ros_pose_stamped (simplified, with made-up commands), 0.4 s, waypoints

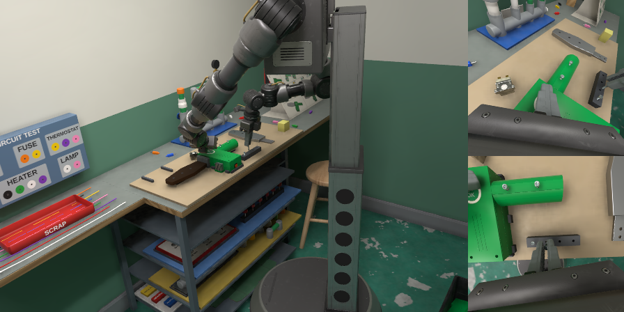R 312 -247 79, 20 -6 -98, -24 -97 1, 8. L 468 -185 79, 2 -80 -60, -100 -2 0, 0. Base. Camera -133 1411 797, 27 -87 -41, -96 -26 -8
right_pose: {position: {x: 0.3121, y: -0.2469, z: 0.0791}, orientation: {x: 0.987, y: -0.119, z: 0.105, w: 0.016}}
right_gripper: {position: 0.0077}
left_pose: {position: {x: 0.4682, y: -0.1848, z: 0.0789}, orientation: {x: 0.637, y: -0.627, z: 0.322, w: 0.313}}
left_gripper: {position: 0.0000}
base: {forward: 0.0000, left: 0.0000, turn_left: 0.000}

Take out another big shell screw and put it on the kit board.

right_pose: {position: {x: 0.3125, y: -0.2453, z: 0.0782}, orientation: {x: 0.988, y: -0.120, z: 0.101, w: 0.014}}
right_gripper: {position: 0.0000}
left_pose: {position: {x: 0.4670, y: -0.1809, z: 0.0701}, orientation: {x: 0.642, y: -0.629, z: 0.313, w: 0.307}}
